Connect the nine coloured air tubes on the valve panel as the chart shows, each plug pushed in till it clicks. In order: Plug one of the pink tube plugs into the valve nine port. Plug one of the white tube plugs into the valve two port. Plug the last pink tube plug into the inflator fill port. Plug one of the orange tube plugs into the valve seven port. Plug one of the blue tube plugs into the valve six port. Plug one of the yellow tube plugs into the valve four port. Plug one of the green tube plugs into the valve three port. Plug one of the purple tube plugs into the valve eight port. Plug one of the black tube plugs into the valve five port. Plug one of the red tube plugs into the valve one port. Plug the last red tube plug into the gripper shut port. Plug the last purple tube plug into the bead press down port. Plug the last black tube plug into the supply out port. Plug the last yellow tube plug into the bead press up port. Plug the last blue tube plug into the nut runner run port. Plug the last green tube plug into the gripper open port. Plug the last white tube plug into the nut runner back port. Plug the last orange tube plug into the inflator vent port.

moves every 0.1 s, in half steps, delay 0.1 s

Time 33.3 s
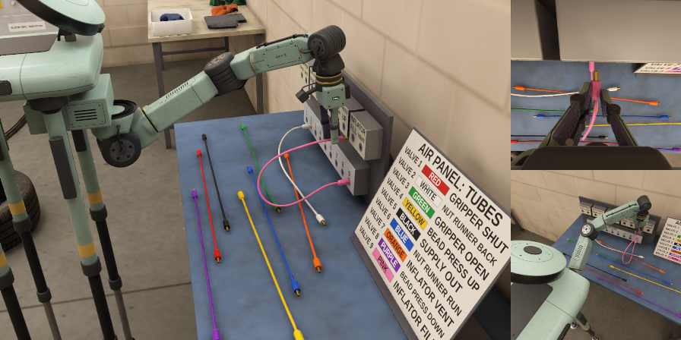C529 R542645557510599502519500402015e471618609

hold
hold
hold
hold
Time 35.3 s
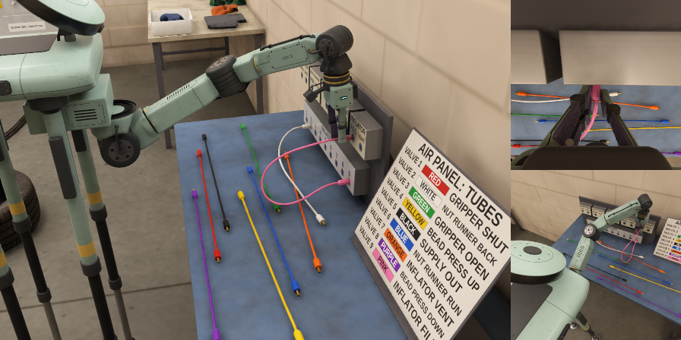C529 R547646558510599502518500402015e473619605

hold
hold
R504502502
R497502500
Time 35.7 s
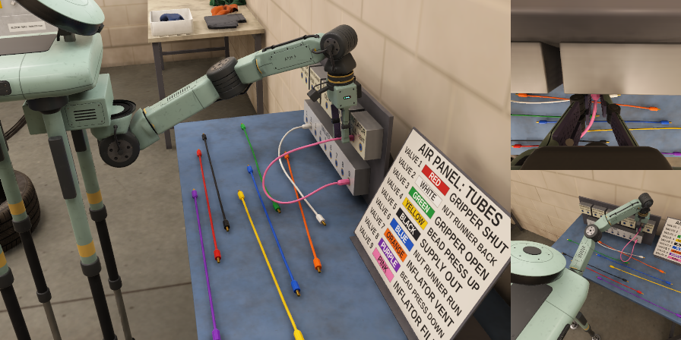C529 R549646559509600502518501402015e473620603

hold
R497500500
hold
hold
R497500500499500501513
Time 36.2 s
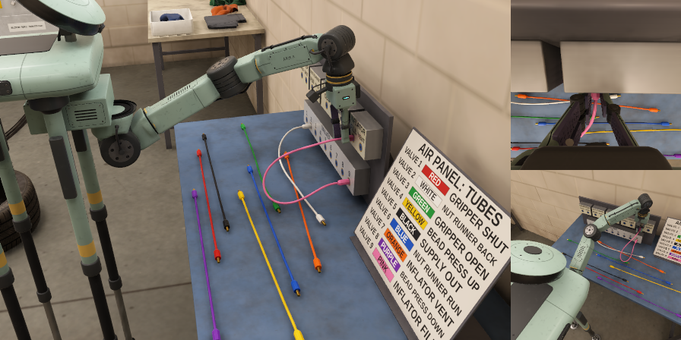C529 R549646559512599502518500402015e473620605

hold
hold
hold
hold
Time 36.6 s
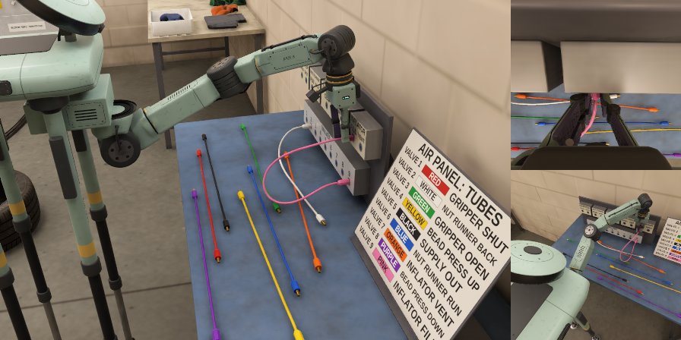C529 R549646559511599502518500402015e473620605

hold
hold
hold
R496488501
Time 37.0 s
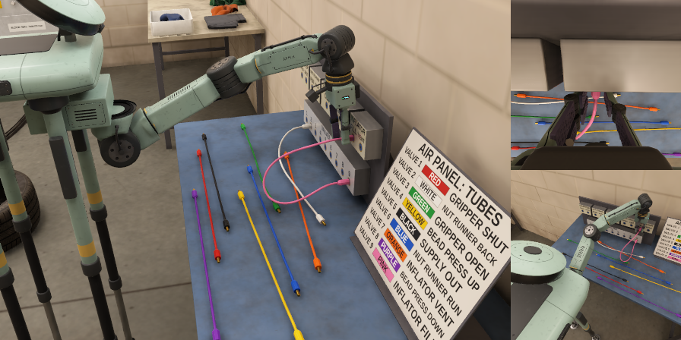C529 R548646559511599502518500402028e473620605

R486468502
R471454519e481472518
R458450545500498500500e469468549
R451460574501488499500e461476572
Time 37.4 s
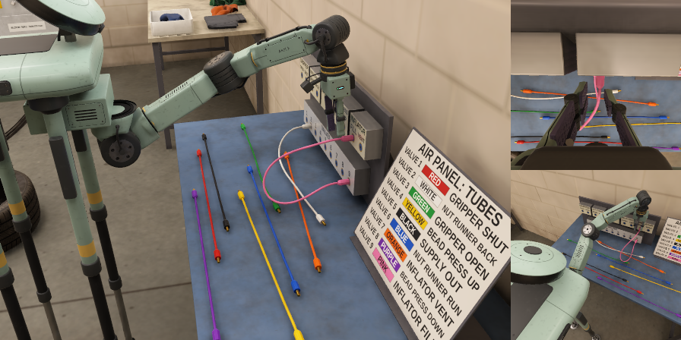C529 R544639562511599502518500402028e471617606

R452480589501474499500e458486584
R459500591500462500500e457494579
R465510585500452500500e457496571
R469518578501446499500e459498561
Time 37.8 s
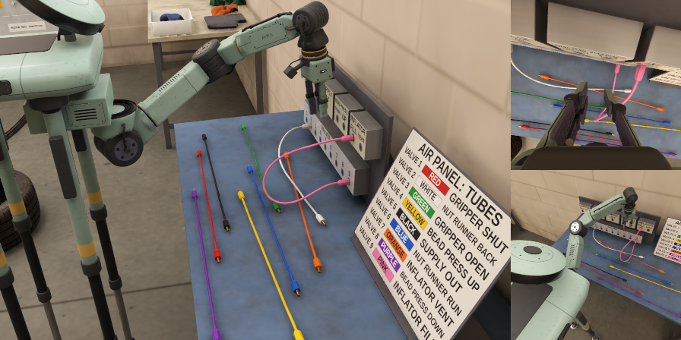C529 R534635580512599505539500408028e462613623

R471524574501446499500e459498555
R470530573501444499500
R471534571503444497500
R473538567504444499500
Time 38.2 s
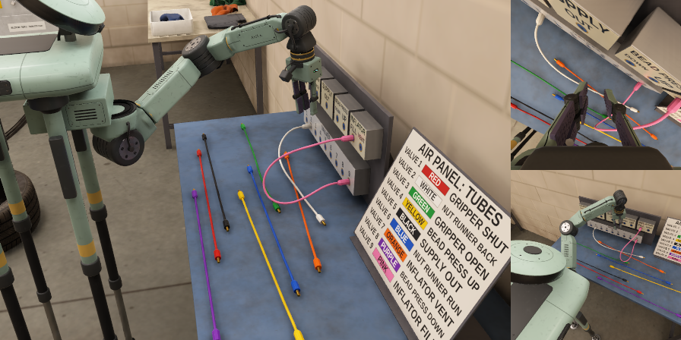C529 R528641596511599511573499431028e453613636

R474540563503446500500
R474544563503446500500e465502533
R476548562503446500500e465502530
R474552560504446499500
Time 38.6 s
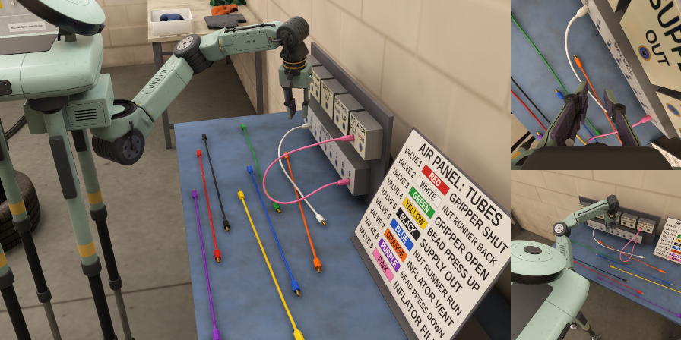C529 R522650610507598517594500466028e445614644

R474560560503450500500
R477566557503460500500
R477574552503472500500e474522533
R483570535501486501500e481522526
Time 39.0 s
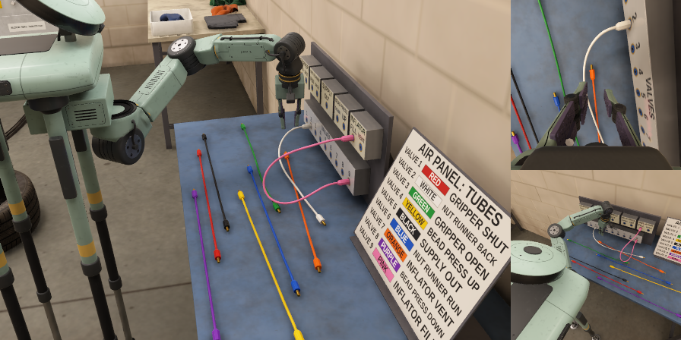C529 R517664622501598520600499500028e439617652

R491558520500494500500e490522518
R498538507
R500516503
R500502500
